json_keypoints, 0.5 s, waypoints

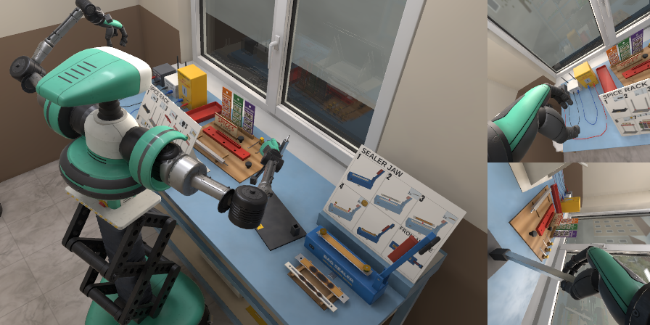R 504 -338 223, 72 -15 -68, 33 93 14, 10, tips 15 33 124, 23 59 126, 6 58 125, -11 43 56, -22 42 51. L 438 449 463, -1 1 -100, -100 0 1, 44, tips 15 -17 125, 24 -76 125, 6 -76 125, -10 -40 66, -21 -39 59. Base. Camera -627 -939 1317, 62 42 -66, 59 -81 4
{"right": {"points": [417.5, -319.8, 304.9, 498.7, -352.4, 221.3, 508.7, -324.1, 225.5], "thumb": [15.2, 33.0, 124.2], "index": [22.9, 59.1, 125.5], "middle": [5.7, 57.6, 125.0], "ring": [-10.5, 42.7, 56.0], "little": [-21.9, 42.1, 50.9]}, "left": {"points": [439.2, 448.0, 583.2, 406.6, 448.8, 463.4, 470.3, 448.8, 463.0], "thumb": [15.1, -17.4, 124.6], "index": [23.8, -76.1, 125.2], "middle": [6.1, -76.1, 124.8], "ring": [-9.6, -40.0, 65.7], "little": [-21.2, -39.1, 59.3]}, "base": [0.0, 0.0, 0.000]}

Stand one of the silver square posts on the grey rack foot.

{"right": {"points": [410.8, -300.9, 302.9, 495.6, -334.7, 224.3, 502.2, -315.8, 225.9], "thumb": [18.2, 59.1, 114.0], "index": [20.8, 44.7, 119.9], "middle": [5.3, 47.6, 120.2], "ring": [-9.9, 42.2, 55.8], "little": [-21.1, 41.3, 51.5]}, "left": {"points": [439.0, 448.1, 583.3, 406.4, 448.9, 463.5, 470.1, 448.9, 463.1], "thumb": [15.3, -17.6, 123.9], "index": [23.8, -76.5, 125.2], "middle": [6.0, -76.3, 124.8], "ring": [-9.6, -40.1, 65.5], "little": [-21.0, -39.3, 59.5]}, "base": [0.1, 0.0, 0.000]}
